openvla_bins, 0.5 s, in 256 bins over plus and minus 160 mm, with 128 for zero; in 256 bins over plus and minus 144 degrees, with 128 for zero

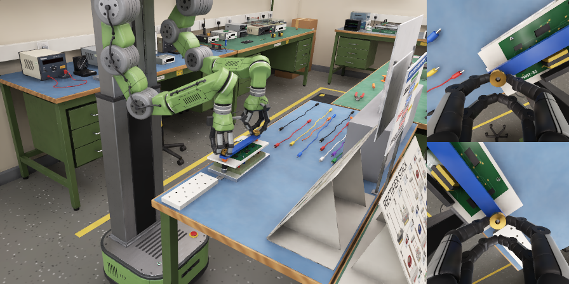R 26 32 1260, -3 90 43, 32 42 -85, 23, tips 18 -19 146, 18 20 146, -18 5 141, -18 -5 141. L 165 -50 1444, -3 90 43, -93 13 -34, 23, tips 19 19 146, 18 -20 146, -18 -5 141, -18 5 141. Base. Camera 1472, 3 -90 -43

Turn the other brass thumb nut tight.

132 131 123 129 104 117 59 127 110 136 129 155 140 128 144 136 128 112 136 122 131 123 129 104 117 59 128 147 135 128 102 139 128 112 136 128 144 136 128 128 128
